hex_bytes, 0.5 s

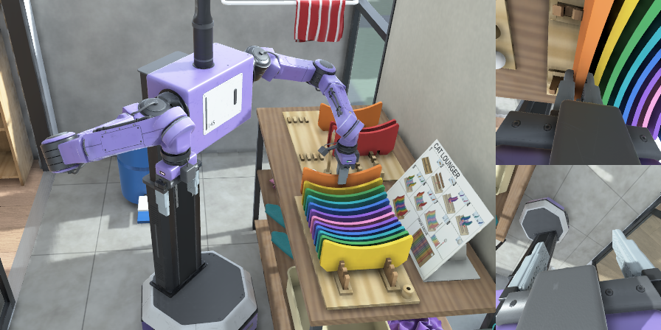R -142 825 986, 0 100 0, -59 0 -81, 94. L 370 1102 1453, 0 100 -2, 11 -2 -99, 15. Base. Camera 1244, 2 59 81, 100 -4 0

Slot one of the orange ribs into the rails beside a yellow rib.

8008008008008008000007FF7E7839800800800EF7800800800
